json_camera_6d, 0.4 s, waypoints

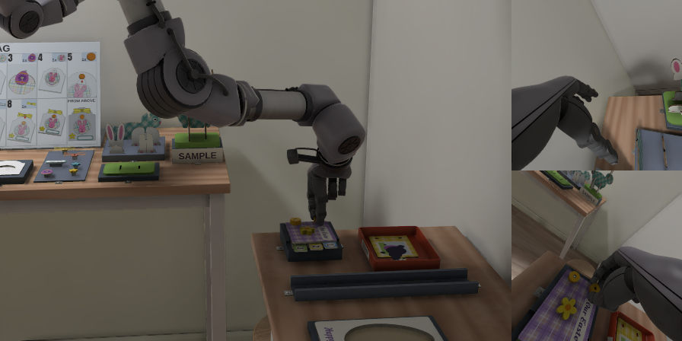R 121 87 1541, -1 95 30, -8 -30 95, 13, tips 14 33 124, 22 61 125, 5 61 125, -12 43 56, -28 40 51. L -287 -345 2127, 0 95 31, -73 21 -65, 96, tips 15 12 123, 26 -105 124, 5 -106 125, -16 -106 122, -40 -102 103. Base. Camera 609, 0 -95 -31
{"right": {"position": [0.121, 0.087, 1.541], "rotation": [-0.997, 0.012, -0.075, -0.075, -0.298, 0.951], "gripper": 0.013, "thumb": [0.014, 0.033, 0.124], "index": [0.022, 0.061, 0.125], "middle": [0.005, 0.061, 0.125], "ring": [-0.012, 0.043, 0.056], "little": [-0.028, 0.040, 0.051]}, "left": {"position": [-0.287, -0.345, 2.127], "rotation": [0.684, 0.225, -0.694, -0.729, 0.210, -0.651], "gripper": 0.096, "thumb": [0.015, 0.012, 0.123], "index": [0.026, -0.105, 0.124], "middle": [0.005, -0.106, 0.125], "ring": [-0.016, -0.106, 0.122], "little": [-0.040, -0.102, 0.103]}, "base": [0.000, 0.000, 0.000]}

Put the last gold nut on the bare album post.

{"right": {"position": [0.119, 0.087, 1.542], "rotation": [-0.714, -0.216, 0.666, 0.700, -0.211, 0.682], "gripper": 0.000, "thumb": [0.016, 0.046, 0.120], "index": [0.022, 0.054, 0.123], "middle": [0.005, 0.053, 0.122], "ring": [-0.012, 0.042, 0.056], "little": [-0.028, 0.041, 0.051]}, "left": {"position": [-0.287, -0.345, 2.127], "rotation": [0.684, 0.226, -0.693, -0.729, 0.210, -0.651], "gripper": 0.096, "thumb": [0.015, 0.012, 0.123], "index": [0.026, -0.105, 0.124], "middle": [0.005, -0.106, 0.125], "ring": [-0.016, -0.106, 0.122], "little": [-0.040, -0.102, 0.103]}, "base": [0.000, 0.000, 0.000]}
